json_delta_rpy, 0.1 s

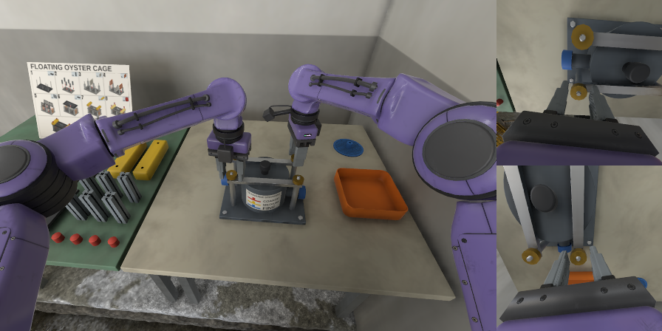R 624 -132 143, 0 0 -100, 99 11 0, 40. L 552 49 143, 0 0 -100, -19 -98 0, 40. Base. Camera 134 1 556, 74 1 -68, 1 -100 0

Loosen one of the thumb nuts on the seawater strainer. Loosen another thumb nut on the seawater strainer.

{"right": {"rotation": {"roll": 0.0, "pitch": 0.1, "yaw": -1.1}}, "left": {"position": {"x": -0.2, "y": 0.4, "z": 0.0}, "rotation": {"roll": 0.2, "pitch": 0.0, "yaw": -1.2}}}
